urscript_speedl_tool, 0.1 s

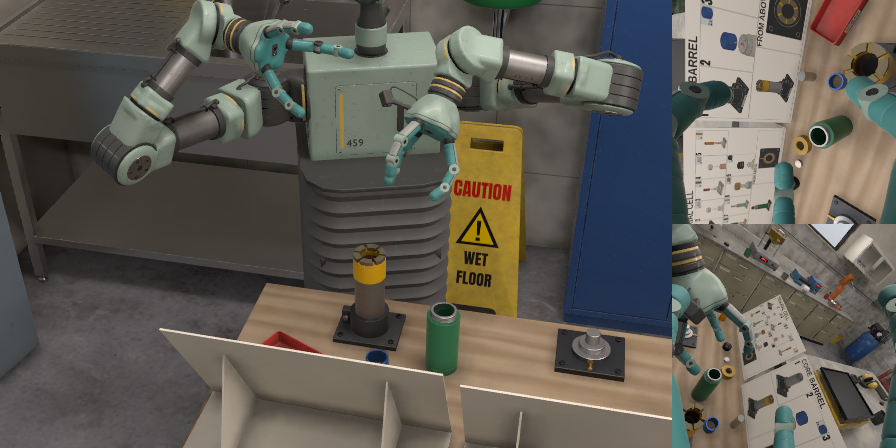R -46 634 1430, 80 7 -60, -59 -11 -80, 142, tips 0 -82 147, 71 41 147, -71 41 147. L 100 814 1357, -43 71 -56, -41 40 82, 94, tips 0 59 148, 46 -26 147, -45 -26 147. Camera 1151, -1 55 83, 100 2 0

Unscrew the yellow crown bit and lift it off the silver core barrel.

speedl(in_tool([0.000, 0.000, 0.000, 0.00, 0.00, 0.00]), a=5) # right
rq_move(0) # right
set_thumb([0.000, 0.000, 0.000]) # right
set_index([0.000, 0.000, 0.000]) # right
set_middle([0.000, 0.000, 0.000]) # right
speedl(in_tool([0.016, 0.090, 0.159, -0.75, -0.78, 0.61]), a=5) # left
rq_move(81) # left
set_thumb([0.000, 0.029, -0.007]) # left
set_index([0.073, -0.049, -0.010]) # left
set_middle([-0.075, -0.049, -0.009]) # left
